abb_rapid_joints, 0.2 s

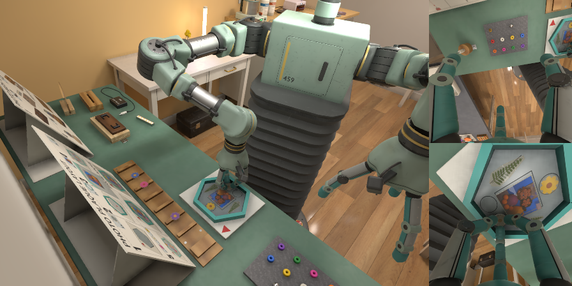R joints 91 28 -113 120 -125 83 -31, 394 -103 31, 0 0 -100, 18 -98 0, 13, tips 0 -14 147, 14 7 147, -12 7 146. L joints 112 33 -99 81 -112 118 -83, 555 212 290, 0 0 -100, 0 -100 0, 142, tips 0 82 147, 71 -41 147, -71 -41 147. Torso joints 401. Base. Camera 948 60 654, -72 -29 -63, -43 90 8
T_ROB_R: MoveAbsJ [90.8,28.1,-113.0,119.7,-125.1,83.1,-30.7], vmax, fine, tool0;
T_ROB_R: g_MoveTo 13.2;
T_ROB_R: Set_thumb [0.0,-14.2,146.7];
T_ROB_R: Set_index [13.7,7.4,146.5];
T_ROB_R: Set_middle [-12.3,6.7,146.4];
T_ROB_L: MoveAbsJ [112.0,33.3,-99.3,80.7,-112.3,117.9,-82.9], vmax, fine, tool0;
T_ROB_L: g_MoveTo 142.1;
T_ROB_L: Set_thumb [0.0,82.0,146.6];
T_ROB_L: Set_index [71.1,-41.0,146.5];
T_ROB_L: Set_middle [-71.1,-41.1,146.5];
Set_torso [401.3];
Set_base [0.0,0.0,0.0];

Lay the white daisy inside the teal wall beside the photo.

T_ROB_R: MoveAbsJ [90.7,28.1,-113.0,119.7,-125.2,83.1,-30.7], vmax, fine, tool0;
T_ROB_R: g_MoveTo 14.2;
T_ROB_R: Set_thumb [0.0,-16.2,146.7];
T_ROB_R: Set_index [13.7,8.4,146.5];
T_ROB_R: Set_middle [-13.3,7.7,146.4];
Set_base [0.1,0.2,0.0];
